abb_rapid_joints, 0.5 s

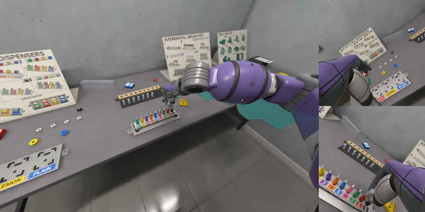R joints 95 69 -67 130 47 -75 63, 495 -230 96, 4 0 -100, 100 -1 4, 1, tips 15 34 124, 16 57 126, 7 44 67, -10 42 59. L joints 122 93 -46 125 96 -95 33, 379 358 322, 0 0 -100, -100 0 0, 96, tips 15 12 123, 21 -106 124, 4 -106 125, -13 -107 122. Torso joints 338. Base. Head -25 45. Camera 185 -35 441, 64 -31 -70, -43 -90 0
T_ROB_R: MoveAbsJ [95.2,69.0,-66.6,130.0,46.7,-74.5,62.7], vmax, fine, tool0;
T_ROB_R: g_MoveTo 1.3;
T_ROB_R: Set_thumb [15.0,34.0,124.4];
T_ROB_R: Set_index [15.9,56.6,125.9];
T_ROB_R: Set_middle [6.6,44.0,66.7];
T_ROB_R: Set_ring [-9.9,41.7,59.5];
T_ROB_L: MoveAbsJ [122.4,93.1,-45.9,125.1,95.6,-94.6,33.0], vmax, fine, tool0;
T_ROB_L: g_MoveTo 96.0;
T_ROB_L: Set_thumb [15.1,12.0,123.1];
T_ROB_L: Set_index [21.1,-105.7,124.2];
T_ROB_L: Set_middle [4.0,-106.2,125.3];
T_ROB_L: Set_ring [-12.5,-106.9,121.5];
Set_torso [338.3];
Set_base [0.0,0.0,0.0];
Set_head [-25.5,44.6];

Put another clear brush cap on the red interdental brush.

T_ROB_R: MoveAbsJ [93.3,68.8,-67.4,129.5,44.3,-73.1,63.4], vmax, fine, tool0;
T_ROB_R: g_MoveTo 0.2;
T_ROB_R: Set_thumb [15.6,38.2,123.3];
T_ROB_R: Set_index [16.0,51.8,124.5];
T_ROB_R: Set_middle [6.6,44.0,66.8];
T_ROB_R: Set_ring [-9.9,41.7,60.5];
Set_base [0.0,-0.2,0.0];
Set_head [-25.4,44.5];
